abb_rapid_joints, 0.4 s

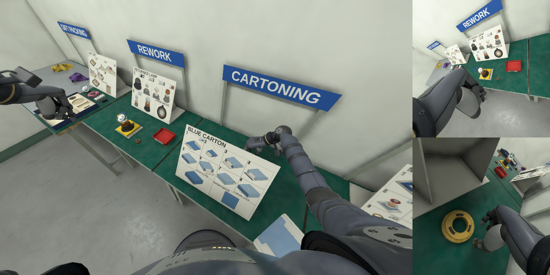R joints 24 30 -11 68 67 -79 -75, 536 -305 39, 0 0 -100, 34 94 0, 23, tips 15 20 125, 15 73 125, 6 44 75, -10 40 66, -21 39 60. L joints 46 67 -13 117 68 -98 30, 484 371 424, 0 0 -100, -100 0 0, 0, tips 21 -44 80, 17 -48 125, 6 -43 75, -10 -40 66, -22 -39 60. Torso joints 805. Base. Head -6 50. Camera 126 -8 712, 64 -7 -77, -10 -99 0
T_ROB_R: MoveAbsJ [24.0,30.1,-10.9,68.5,67.4,-79.3,-75.4], vmax, fine, tool0;
T_ROB_R: g_MoveTo 22.8;
T_ROB_R: Set_thumb [14.9,20.4,124.6];
T_ROB_R: Set_index [15.0,72.9,125.3];
T_ROB_R: Set_middle [6.2,43.5,74.5];
T_ROB_R: Set_ring [-9.6,40.4,66.0];
T_ROB_R: Set_little [-21.4,39.0,60.0];
T_ROB_L: MoveAbsJ [46.2,66.9,-13.3,117.3,68.2,-97.5,30.5], vmax, fine, tool0;
T_ROB_L: g_MoveTo 0.0;
T_ROB_L: Set_thumb [21.0,-44.2,80.1];
T_ROB_L: Set_index [17.1,-48.3,124.7];
T_ROB_L: Set_middle [6.2,-43.5,74.7];
T_ROB_L: Set_ring [-10.2,-39.9,66.0];
T_ROB_L: Set_little [-22.5,-39.2,59.6];
Set_torso [804.8];
Set_base [0.0,0.0,0.0];
Set_head [-5.9,50.0];

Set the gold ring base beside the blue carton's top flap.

T_ROB_R: MoveAbsJ [20.9,31.5,-9.7,72.2,68.2,-79.5,-74.7], vmax, fine, tool0;
T_ROB_R: Set_thumb [15.4,20.3,125.0];
T_ROB_R: Set_index [15.5,72.8,125.7];
T_ROB_R: Set_middle [6.2,43.6,74.6];
T_ROB_R: Set_ring [-9.7,40.4,66.1];
T_ROB_R: Set_little [-21.2,39.0,60.2];
T_ROB_L: MoveAbsJ [46.2,67.0,-13.2,117.5,68.2,-97.6,30.6], vmax, fine, tool0;
T_ROB_L: Set_thumb [21.5,-45.0,80.5];
T_ROB_L: Set_index [16.9,-48.2,124.8];
T_ROB_L: Set_middle [6.2,-43.3,75.0];
T_ROB_L: Set_ring [-10.0,-39.8,66.8];
